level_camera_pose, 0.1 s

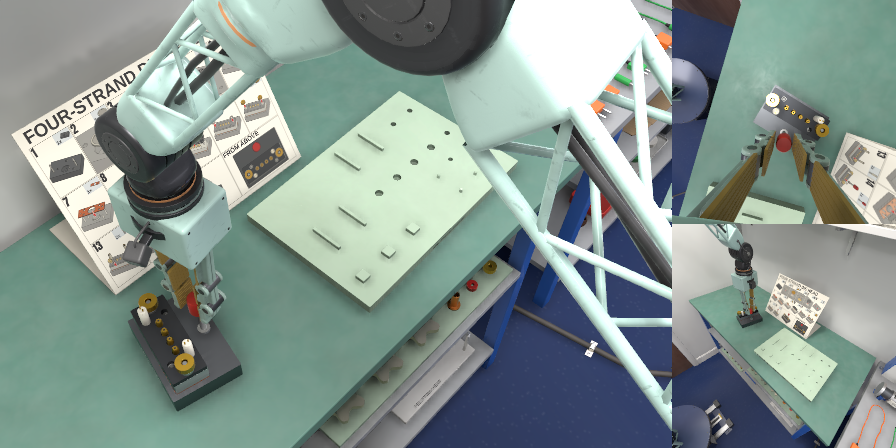R -196 914 572, 0 100 0, -84 0 55, 35. Camera 1041, 0 79 61, 100 0 0
R451729393500600500416500555035

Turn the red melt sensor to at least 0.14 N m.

R451729393500600500402500521035
